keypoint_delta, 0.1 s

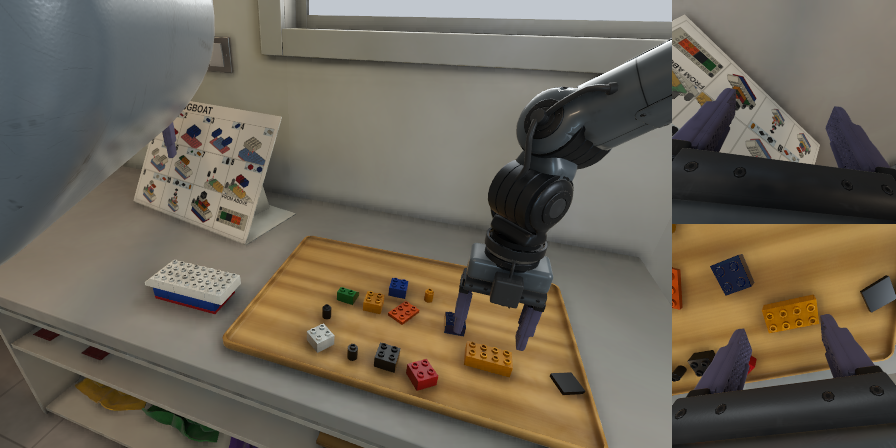R 228 377 393, 0 100 0, 93 0 -36, 72. L -392 242 752, 0 100 0, -99 0 -11, 94. Base. Camera 451, 1 47 88, 100 -2 0

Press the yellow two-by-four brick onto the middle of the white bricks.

R508513497499500498501500502 L500500500499500500499500500 B500500500
